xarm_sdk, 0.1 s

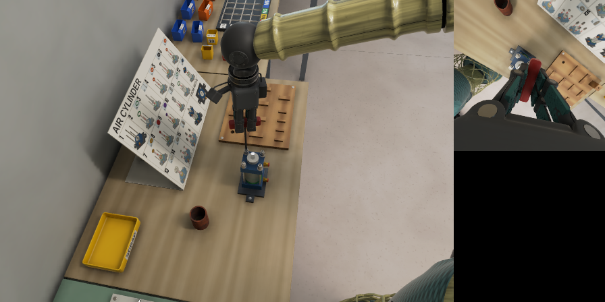R 676 -188 258, 0 1 -100, 59 -80 -1, 17. Base. Camera 403 276 921, 33 -46 -83, -86 -51 -7
arm.set_servo_cartesian([676.0, -187.8, 258.1, -179.5, -0.6, 36.5])
arm.set_gripper_position(129)
base.move(0.0, 0.0, 0.0)

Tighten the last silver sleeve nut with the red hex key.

arm.set_servo_cartesian([675.3, -187.8, 267.7, -179.5, -0.1, 43.1])
arm.set_gripper_position(0)
base.move(0.1, 0.1, 0.0)
